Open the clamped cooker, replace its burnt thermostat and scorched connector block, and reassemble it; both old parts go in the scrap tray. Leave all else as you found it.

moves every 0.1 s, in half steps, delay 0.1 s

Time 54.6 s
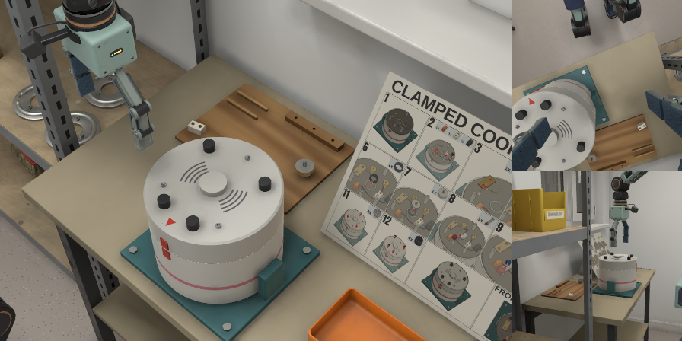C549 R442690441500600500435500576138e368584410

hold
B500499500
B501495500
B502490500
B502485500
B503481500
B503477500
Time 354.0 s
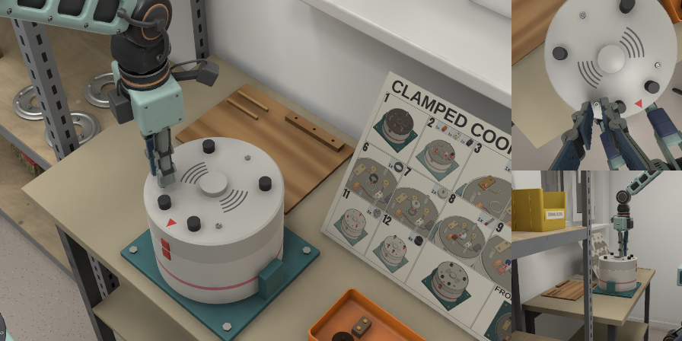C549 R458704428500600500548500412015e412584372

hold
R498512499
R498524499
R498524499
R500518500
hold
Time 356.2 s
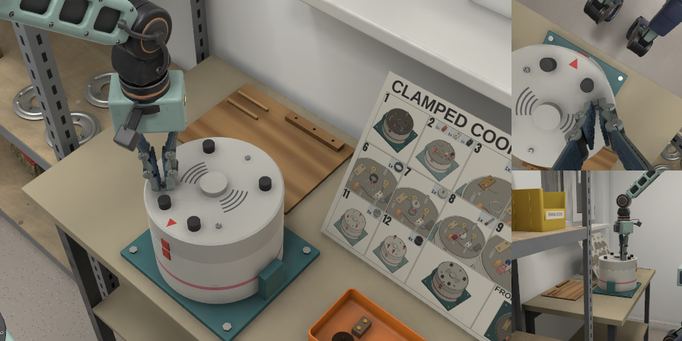C549 R458708428500600500400500507008e412585375

R500500500500606500500
R501500498500604500500
R501500498500606500500
R501500498500606500500
R500500500500604500500
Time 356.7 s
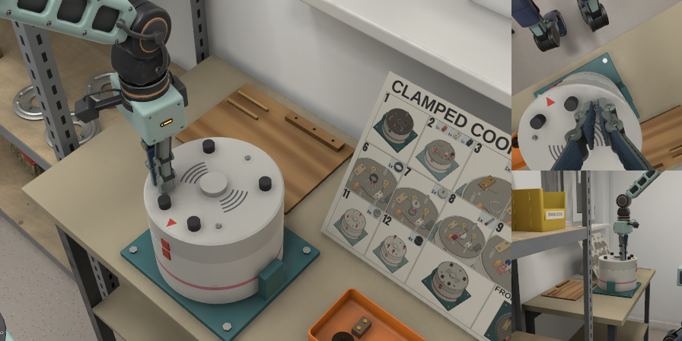C549 R458708428500600500453500588008e411585376

R500500500500606500500
R500500500500606500500
R501500498500606500500
R499500497500604500500
R499500497500606500500
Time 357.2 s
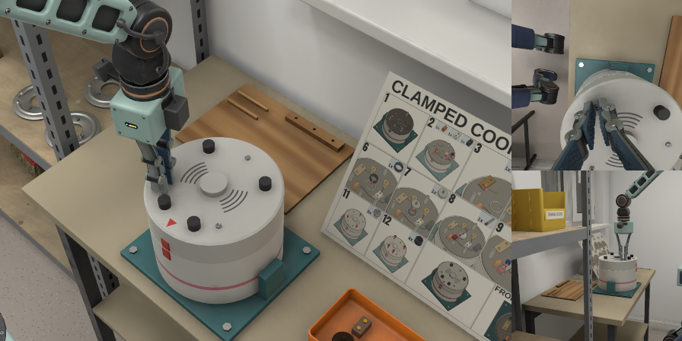C549 R458708428500600500549500587008e411585377

R498500499500606500500
R498500499500606500500
R499500497500604500500
R499500497500606500500
R499500497500598500500
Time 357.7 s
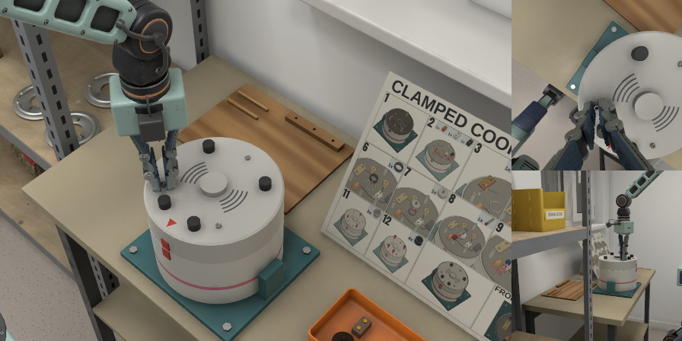C549 R458708428500600500600500505008e410585378

R498498499500560500500
R498498499500520500500
hold
hold
R501498498500454500510
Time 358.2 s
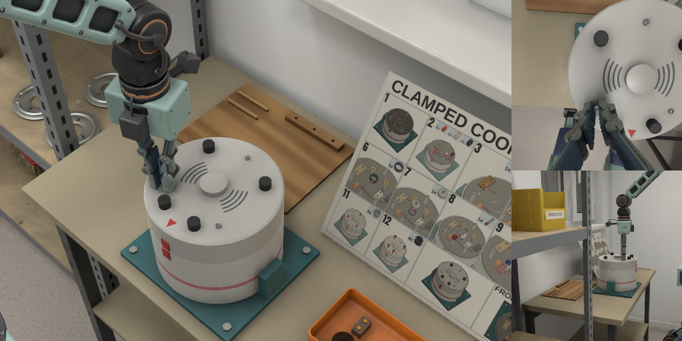C549 R458708428500600500591500459008e409585378

R500498500498408499507
R500498500498392499500
R501500498500390500500
R500500500500392500500
R500500500500392500500
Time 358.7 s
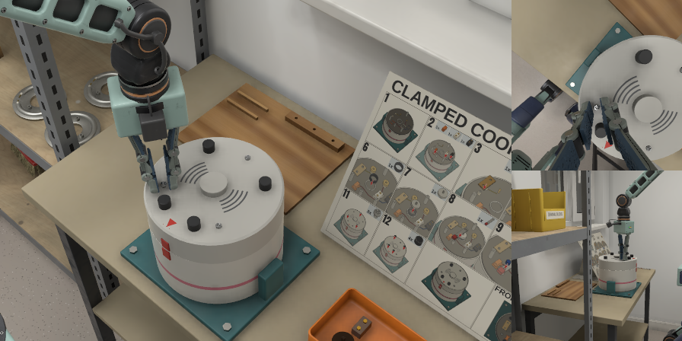C549 R458708428500600500595500532015e410585378

R500500500500392500500
R500500500500394500500
R500500500500394500500
R500500500498392499500
R500500500498392499500
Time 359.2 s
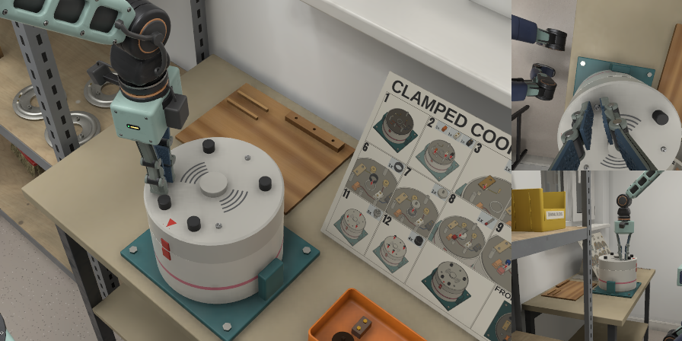C549 R458708428500600500522500598015e410585377

R500500500499394502500e511500493
R502500501499394502500
R502500501500392500500
R499500502500394500500
R500500500500394500500
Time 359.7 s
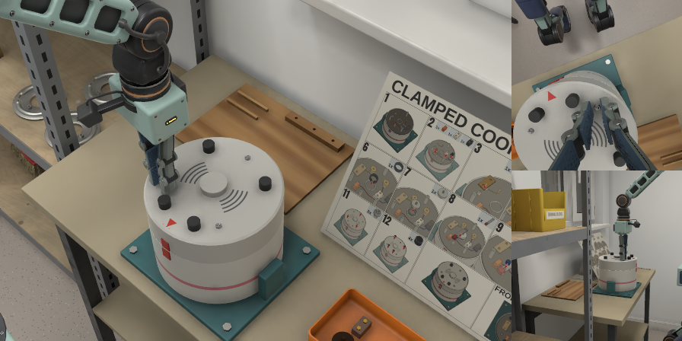C549 R458708428500600500428500569015e412585376

R500500500500392500500
R500500500500392500500
R500500500500392500500
R500500500500394500500
R500500500500392500500
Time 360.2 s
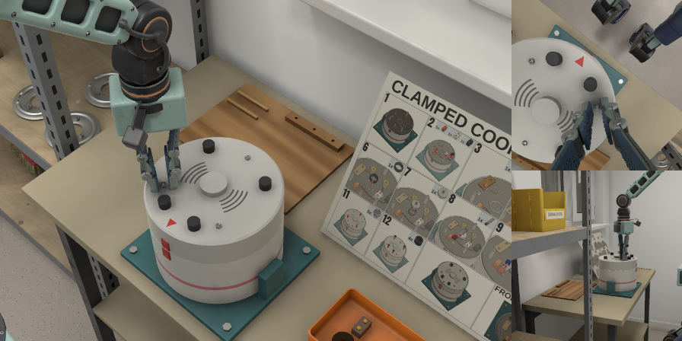C549 R458708428500600500403500475015e413585375

R500500500500392500500
R500500500500394500500
R500500500500394500500
R500500500500390500500
R500500500500408500485
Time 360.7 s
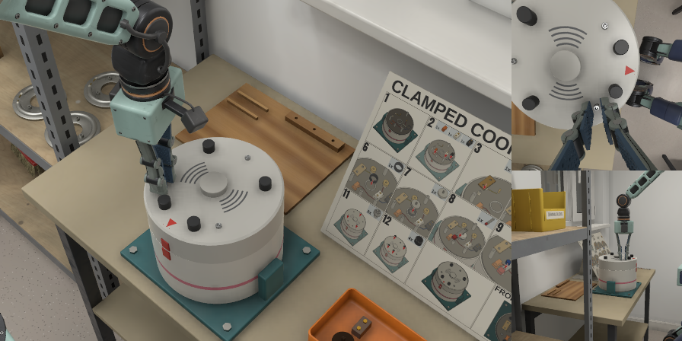C549 R458708428500600500472500404015e414585374

R500500500500480500500
R500500500500560500500
R500500500500596500500
R500500500500604500500
R500500500500602500500
